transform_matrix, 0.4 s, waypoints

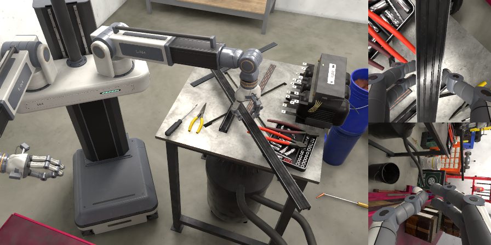R 551 -76 156, 15 90 -41, 7 40 91, 2, tips 0 -11 145, 12 9 146, -12 9 146. L 457 606 131, 6 3 -100, 1 -100 -3, 29, tips 0 22 145, 12 -24 146, -12 -24 146. Camera 1232 178 1010, -67 16 -73, 25 97 -2
right matrix: -0.986 0.071 0.154 0.551 0.170 0.401 0.900 -0.076 0.002 0.913 -0.407 0.156; gripper: 0.002; thumb: 0.000 -0.011 0.145; index: 0.012 0.009 0.146; middle: -0.012 0.009 0.146
left matrix: 0.998 0.006 0.063 0.457 0.004 -0.999 0.034 0.606 0.063 -0.033 -0.997 0.131; gripper: 0.029; thumb: 0.000 0.022 0.145; index: 0.012 -0.024 0.146; middle: -0.012 -0.024 0.146

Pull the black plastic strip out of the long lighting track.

right matrix: -0.986 0.070 0.154 0.551 0.169 0.401 0.900 -0.076 0.001 0.913 -0.407 0.156; gripper: 0.003; thumb: 0.000 -0.010 0.145
left matrix: 0.889 0.453 0.059 0.550 0.449 -0.891 0.071 0.522 0.085 -0.037 -0.996 0.165; gripper: 0.014; thumb: 0.000 -0.002 0.134; index: 0.012 -0.004 0.139; middle: -0.012 -0.004 0.139
